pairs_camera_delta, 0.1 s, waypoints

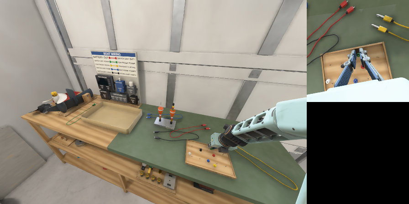R 371 283 646, 12 53 84, 97 13 -22, 14. Camera 615, 0 -85 -53

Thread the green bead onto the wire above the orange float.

position x=-10 y=-39 z=-12 rotation rx=+0.0 ry=-0.3 rz=+0.4 grip=-5
